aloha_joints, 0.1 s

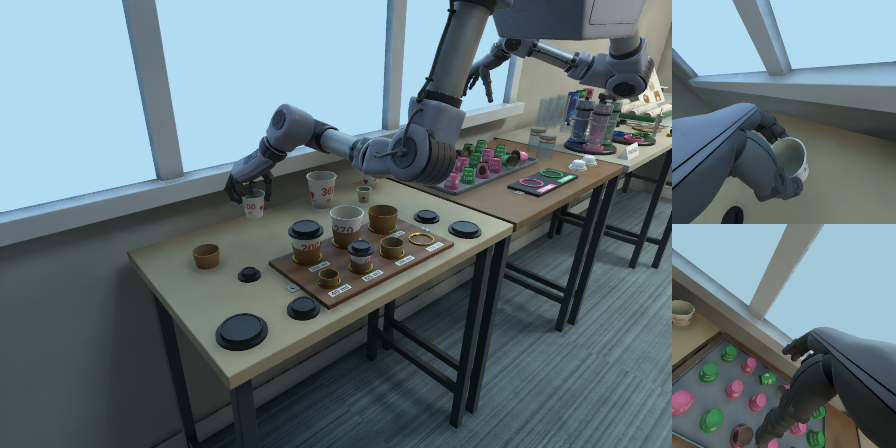R joints -14 43 135 26 -78 30, 404 -361 279, 0 0 -100, 100 0 0, 96, tips 15 -12 123, 26 105 124, 5 106 125, -16 106 122, -40 102 103. L joints -5 19 97 -7 -62 66, 464 438 121, 18 -13 -97, -61 -79 0, 51, tips 15 -13 124, 23 -79 125, 5 -79 125, -11 -40 64, -27 -38 58. Torso joints 603. Base. Camera -409 902 514, 69 -58 -44, -64 -77 0
[-0.085, 0.335, 1.691, -0.127, -1.080, 1.145, 0.53, 0.015, -0.013, 0.124, 0.023, -0.079, 0.125, 0.005, -0.079, 0.125, -0.011, -0.040, 0.064, -0.027, -0.038, 0.058, -0.244, 0.744, 2.361, 0.454, -1.355, 0.517, 1.00, 0.015, -0.012, 0.123, 0.026, 0.105, 0.124, 0.005, 0.106, 0.125, -0.016, 0.106, 0.122, -0.040, 0.102, 0.103, 0.603, 0.000, 0.000, 0.000]

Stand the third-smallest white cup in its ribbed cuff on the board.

[-0.249, 0.382, 1.913, -0.026, -1.085, 1.033, 0.50, 0.015, -0.014, 0.124, 0.023, -0.078, 0.125, 0.005, -0.079, 0.125, -0.011, -0.041, 0.064, -0.027, -0.038, 0.058, -0.243, 0.740, 2.361, 0.451, -1.357, 0.514, 1.00, 0.015, -0.012, 0.123, 0.026, 0.105, 0.124, 0.005, 0.106, 0.125, -0.016, 0.106, 0.122, -0.040, 0.102, 0.103, 0.603, 0.000, 0.000, 0.000]
